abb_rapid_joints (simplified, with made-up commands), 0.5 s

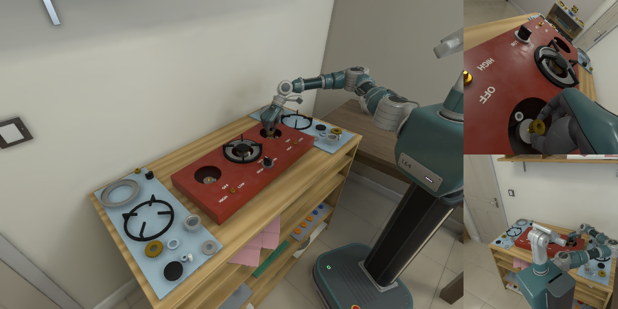R joints 89 113 -97 96 119 -58 -54, 328 -542 922, 0 1 -100, 90 44 0, 10, tips 14 30 124, 16 65 125, 7 45 62, -10 43 56, -22 42 51. Torso joints 661. Base. Camera 783 360 1558, -21 -76 -61, -96 29 -4
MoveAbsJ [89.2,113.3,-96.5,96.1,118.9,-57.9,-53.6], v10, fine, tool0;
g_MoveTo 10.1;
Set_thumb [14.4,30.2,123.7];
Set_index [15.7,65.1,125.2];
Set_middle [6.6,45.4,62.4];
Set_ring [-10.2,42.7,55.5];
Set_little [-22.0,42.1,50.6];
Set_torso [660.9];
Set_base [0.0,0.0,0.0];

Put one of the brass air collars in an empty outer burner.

MoveAbsJ [89.6,113.1,-98.1,96.1,118.9,-56.7,-54.2], v30, fine, tool0;
g_MoveTo 0.0;
Set_thumb [15.3,45.0,118.9];
Set_index [18.0,49.1,120.1];
Set_middle [6.6,45.4,62.3];
Set_ring [-10.4,43.0,55.2];
Set_little [-21.6,42.1,50.7];
Set_torso [657.7];
Set_base [0.1,0.1,0.0];
